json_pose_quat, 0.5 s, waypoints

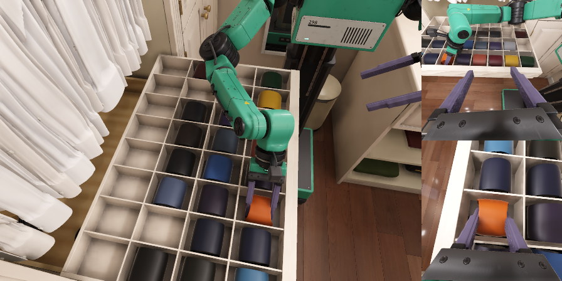R 636 -157 959, 58 2 -81, 1 -100 -1, 45. L 387 38 1171, 0 -81 -59, -99 -7 10, 80. Camera 874 -227 1619, -54 -11 -84, -19 98 -1
{"right": {"position": [0.636, -0.157, 0.959], "rotation": [0.007, -0.952, -0.006, -0.306], "gripper": 0.045}, "left": {"position": [0.387, 0.038, 1.171], "rotation": [0.338, 0.668, -0.591, 0.301], "gripper": 0.080}}

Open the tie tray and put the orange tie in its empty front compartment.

{"right": {"gripper": 0.044}, "left": {"position": [0.387, 0.037, 1.171]}}
